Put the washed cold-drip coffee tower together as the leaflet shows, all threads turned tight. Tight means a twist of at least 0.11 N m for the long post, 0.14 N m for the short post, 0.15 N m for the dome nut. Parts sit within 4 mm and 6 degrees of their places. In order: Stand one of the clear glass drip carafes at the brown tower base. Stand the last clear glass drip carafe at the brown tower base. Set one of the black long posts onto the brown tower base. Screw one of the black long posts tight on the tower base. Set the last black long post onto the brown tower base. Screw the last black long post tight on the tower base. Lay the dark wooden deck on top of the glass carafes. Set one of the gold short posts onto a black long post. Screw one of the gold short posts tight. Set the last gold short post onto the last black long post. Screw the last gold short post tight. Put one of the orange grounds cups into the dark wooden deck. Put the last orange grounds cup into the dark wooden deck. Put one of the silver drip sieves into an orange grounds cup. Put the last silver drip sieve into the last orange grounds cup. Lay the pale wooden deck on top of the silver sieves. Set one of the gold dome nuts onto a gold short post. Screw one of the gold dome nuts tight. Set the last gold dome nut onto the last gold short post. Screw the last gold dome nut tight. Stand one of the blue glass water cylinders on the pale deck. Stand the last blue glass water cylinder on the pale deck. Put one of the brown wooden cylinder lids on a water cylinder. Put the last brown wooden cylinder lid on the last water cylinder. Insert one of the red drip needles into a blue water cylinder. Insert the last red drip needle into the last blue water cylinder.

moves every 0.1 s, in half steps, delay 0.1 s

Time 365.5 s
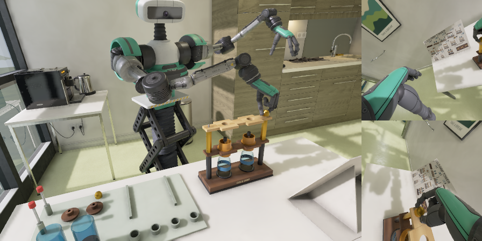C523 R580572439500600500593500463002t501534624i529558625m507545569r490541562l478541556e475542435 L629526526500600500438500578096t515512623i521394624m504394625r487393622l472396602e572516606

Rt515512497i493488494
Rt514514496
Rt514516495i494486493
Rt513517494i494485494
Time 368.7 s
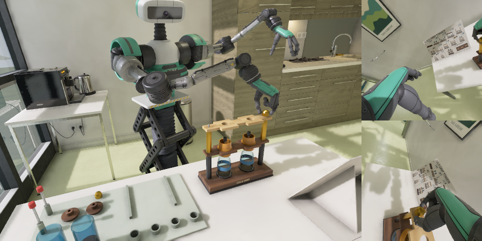C523 R580572439500600499593500463016t517525625i515569625m507545569r490541562l478541556e475542435 L629526526500600500438500578096t515512623i521394624m504394625r487393622l472396602e572516606

Rt484506500i516494500
Rt488508499i512492499
Rt497510499i503490499
Rt507514499i495486497
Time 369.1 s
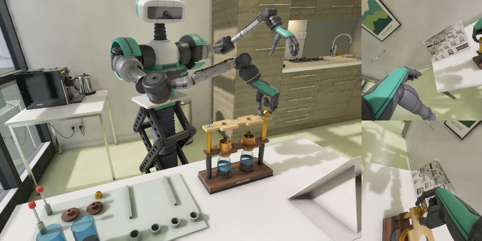C523 R580572439500600499593500463008t500531624i532563625m507545569r490541562l478541556e475542435 L629526526500600500438500578096t515512623i521394624m504394625r487393622l472396602e572516606

Rt512517498i491483495
Rt515512499i493487496
Rt515511498i493488495
Rt515512497i493488494
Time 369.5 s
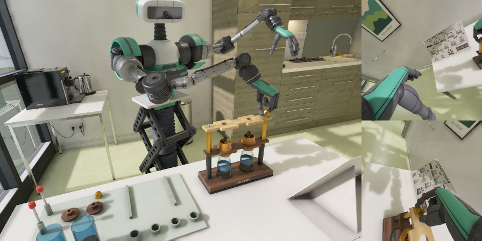C523 R580572439500600499593500463003t503533625i529559625m507545569r490541562l478541556e475542435 L629526526500600500438500578096t515512623i521394624m504394625r487393622l472396602e572516606

Rt514514496i493487494
Rt514515494i493486493
Rt513517494
Rt512518493i494484493
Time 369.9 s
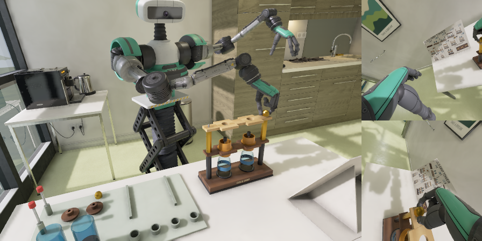C523 R580572439500600499593500463008t509530625i523562625m507545569r490541562l478541556e475542435 L629526526500600500438500578096t515512623i521394624m504394625r487393622l472396602e572516606

Rt511519493i496483494
hold
Rt503500499i498501500
Rt501497500i499504500
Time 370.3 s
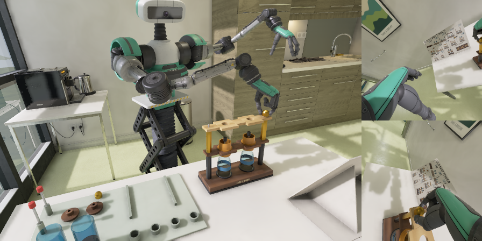C523 R580572439500600499593500463011t517529624i516564625m507545569r490541562l478541556e475542435 L629526526500600500438500578096t515512623i521394624m504394625r487393622l472396602e572516606

R499498502t500496500i499505500
Rt496497500i502503500
Rt489499500i509500500
Rt484504500i514496500
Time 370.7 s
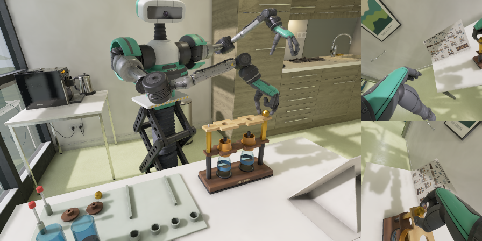C523 R580572439500600499593500463017t515525624i516569625m507545569r490541562l478541556e475542435 L629526526500600500438500578096t515512623i521394624m504394625r487393622l472396602e572516606

Rt484507500i514493500
Rt492509499i507491499
Rt503513499i498488498
Rt512517498i492484495
